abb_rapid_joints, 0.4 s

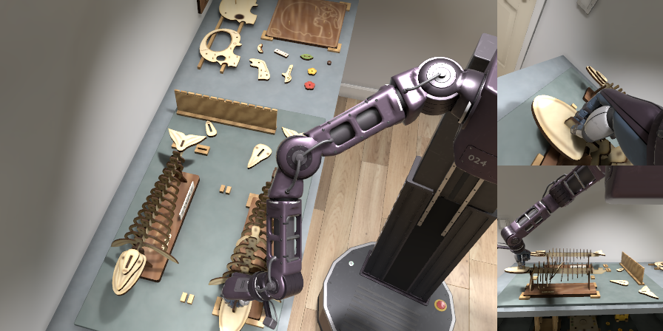R joints 69 43 -112 68 46 -69 127, 520 -386 158, 1 -5 -100, 23 -97 5, 1, tips 12 32 105, 18 45 106, 5 46 105, -9 36 47, -18 35 43. Torso joints 904. Base. Camera 862 -168 1289, -51 -27 -81, -48 88 0
MoveAbsJ [69.0,43.5,-112.0,68.5,46.2,-69.5,127.2], vmax, fine, tool0;
g_MoveTo 0.6;
Set_thumb [12.0,32.1,104.6];
Set_index [17.7,45.1,106.2];
Set_middle [5.2,45.6,104.9];
Set_ring [-8.8,36.0,47.2];
Set_little [-18.4,35.1,42.7];
Set_torso [903.9];
Set_base [0.0,0.0,0.0];

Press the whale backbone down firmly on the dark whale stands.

MoveAbsJ [68.4,42.9,-112.3,68.6,45.0,-70.4,128.6], vmax, fine, tool0;
g_MoveTo 0.0;
Set_thumb [16.0,54.1,94.6];
Set_index [16.7,31.2,100.2];
Set_middle [4.8,37.2,100.6];
Set_ring [-9.1,36.2,47.2];
Set_little [-18.1,35.2,42.7];
Set_base [0.0,0.1,0.0];
